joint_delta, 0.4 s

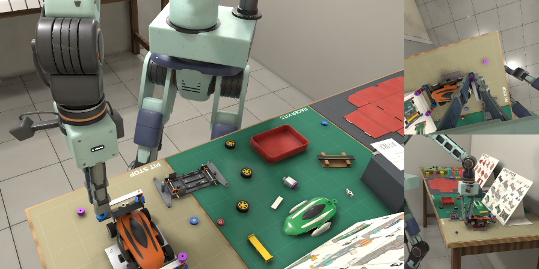R joints 25 49 34 86 -31 54 -116, 596 -27 93, 1 0 -100, -72 -70 0, 17. Torso joints 365. Base. Camera 951 201 576, -76 -12 -64, -21 97 6

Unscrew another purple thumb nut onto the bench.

R491498488496512500545500 B500500500
